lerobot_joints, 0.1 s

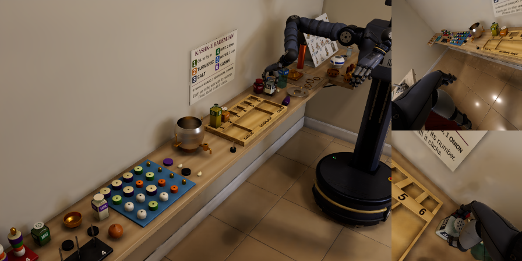R joints 5 92 -22 119 -127 97 -62, 359 -529 120, -9 0 -100, 4 -100 0, 44, tips 16 17 124, 23 76 125, 6 76 125, -10 42 57, -22 41 51. L joints 86 18 -54 99 60 -102 45, 545 15 367, 0 0 -100, -93 37 0, 96, tips 15 12 123, 21 -106 124, 4 -106 125, -13 -107 122, -28 -104 102. Torso joints 674. Base. Camera 2402 485 1192, -67 -51 -53, -61 79 1
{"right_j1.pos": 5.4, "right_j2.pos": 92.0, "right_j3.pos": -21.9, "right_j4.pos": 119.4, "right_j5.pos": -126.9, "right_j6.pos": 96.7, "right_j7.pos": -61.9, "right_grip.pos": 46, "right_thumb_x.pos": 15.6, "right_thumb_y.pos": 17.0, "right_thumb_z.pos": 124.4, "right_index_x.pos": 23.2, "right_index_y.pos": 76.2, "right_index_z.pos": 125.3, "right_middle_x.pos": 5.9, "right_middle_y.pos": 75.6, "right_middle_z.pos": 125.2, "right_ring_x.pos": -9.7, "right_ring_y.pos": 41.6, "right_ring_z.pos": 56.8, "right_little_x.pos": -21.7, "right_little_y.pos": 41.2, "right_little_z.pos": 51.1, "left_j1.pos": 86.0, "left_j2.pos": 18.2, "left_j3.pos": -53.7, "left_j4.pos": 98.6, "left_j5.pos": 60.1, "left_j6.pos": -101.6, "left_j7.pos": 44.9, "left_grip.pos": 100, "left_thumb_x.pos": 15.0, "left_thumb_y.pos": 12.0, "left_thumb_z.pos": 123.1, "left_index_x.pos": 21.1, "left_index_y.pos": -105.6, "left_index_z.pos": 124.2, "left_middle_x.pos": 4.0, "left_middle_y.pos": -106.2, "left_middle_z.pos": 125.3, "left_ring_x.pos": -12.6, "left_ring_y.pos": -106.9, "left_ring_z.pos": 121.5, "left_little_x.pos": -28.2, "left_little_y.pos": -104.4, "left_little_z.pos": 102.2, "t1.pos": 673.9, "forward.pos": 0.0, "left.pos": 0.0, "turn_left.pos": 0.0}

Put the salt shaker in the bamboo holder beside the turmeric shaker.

{"right_j1.pos": 7.7, "right_j2.pos": 96.4, "right_j3.pos": -20.2, "right_j4.pos": 115.1, "right_j5.pos": -121.8, "right_j6.pos": 95.3, "right_j7.pos": -67.1, "right_grip.pos": 30, "right_thumb_x.pos": 18.2, "right_thumb_y.pos": 49.2, "right_thumb_z.pos": 115.4, "right_index_x.pos": 22.7, "right_index_y.pos": 60.0, "right_index_z.pos": 122.2, "right_middle_x.pos": 5.5, "right_middle_y.pos": 58.7, "right_middle_z.pos": 120.2, "right_ring_x.pos": -10.7, "right_ring_y.pos": 42.5, "right_ring_z.pos": 55.9, "right_little_x.pos": -21.4, "right_little_y.pos": 41.3, "right_little_z.pos": 50.8, "left_j1.pos": 85.9, "left_j2.pos": 18.2, "left_j3.pos": -53.7, "left_j4.pos": 98.6, "left_j5.pos": 60.1, "left_j6.pos": -101.6, "left_j7.pos": 44.9, "left_grip.pos": 100, "left_thumb_x.pos": 15.0, "left_thumb_y.pos": 12.0, "left_thumb_z.pos": 123.1, "left_index_x.pos": 21.1, "left_index_y.pos": -105.6, "left_index_z.pos": 124.2, "left_middle_x.pos": 4.0, "left_middle_y.pos": -106.2, "left_middle_z.pos": 125.3, "left_ring_x.pos": -12.6, "left_ring_y.pos": -106.9, "left_ring_z.pos": 121.5, "left_little_x.pos": -28.2, "left_little_y.pos": -104.4, "left_little_z.pos": 102.2, "t1.pos": 673.9, "forward.pos": -0.1, "left.pos": 0.0, "turn_left.pos": 0.0}
